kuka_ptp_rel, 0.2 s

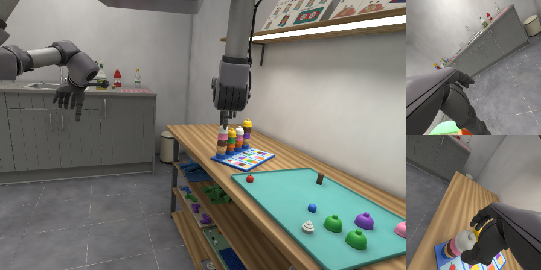R joints 2 0 95 0 -60 0, 499 -270 957, 1 0 -100, 100 -1 1, 54, tips 14 11 125, 23 80 126, 5 79 125, -11 41 61, -27 38 55. L joints -30 23 132 157 76 -125, 312 333 1008, 9 21 -97, -76 -61 -21, 96, tips 15 12 123, 26 -105 124, 5 -106 125, -16 -106 122, -40 -102 103. Torso joints 662. Base. Camera -623 -117 1211, 96 -5 -27, -3 -100 8

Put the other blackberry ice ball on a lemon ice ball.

R: PTP_REL {A1 -3.78, A2 1.88, A3 7.84, A4 -1.44, A5 -4.12, A6 5.37}
R: GRIP(72.8)
R: SET_thumb({thumb_x 0.2, thumb_y -6.8, thumb_z 0.0})
R: SET_index({index_x 0.4, index_y 6.4, index_z 0.1})
R: SET_middle({middle_x 0.0, middle_y 7.4, middle_z 0.1})
R: SET_ring({ring_x 0.0, ring_y -0.3, ring_z 2.6})
R: SET_little({little_x 0.0, little_y 0.0, little_z 1.0})
